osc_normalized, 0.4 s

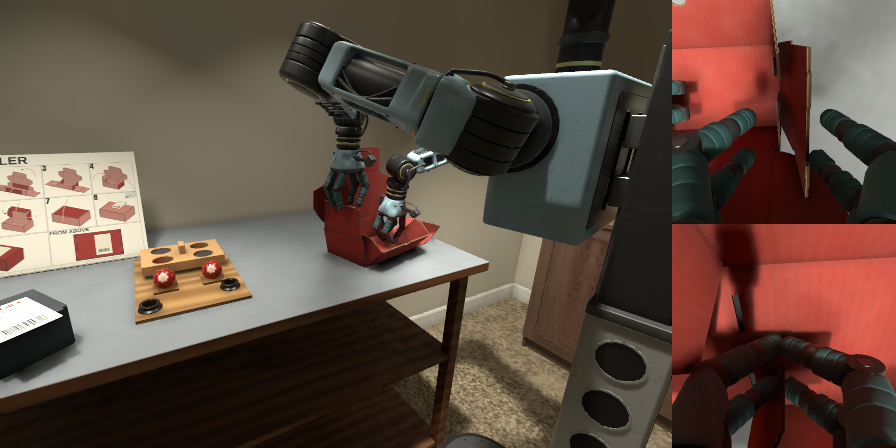R 498 -106 22, 14 0 -99, 1 100 0, 0, tips 18 -8 131, 19 4 125, -19 5 126, -19 -12 128. L 494 77 166, 0 1 -100, 2 100 1, 47, tips 19 35 132, 19 -29 132, -19 -32 134, -19 29 132. Base. Camera -147 684 385, 71 -64 -30, -66 -75 2

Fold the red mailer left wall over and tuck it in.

[0.000, 0.000, 0.000, 0.000, 0.000, 0.000, 1.00, 0.000, 0.000, 0.000, 0.000, 0.000, 0.000, 0.000, 0.000, 0.000, 0.000, 0.000, 0.000, 0.001, 0.000, 0.005, 0.000, 0.000, 0.000, -0.44, 0.000, 0.141, 0.005, 0.000, -0.220, 0.017, 0.000, -0.206, 0.007, 0.000, 0.308, -0.002, 0.000, 0.000, 0.000]
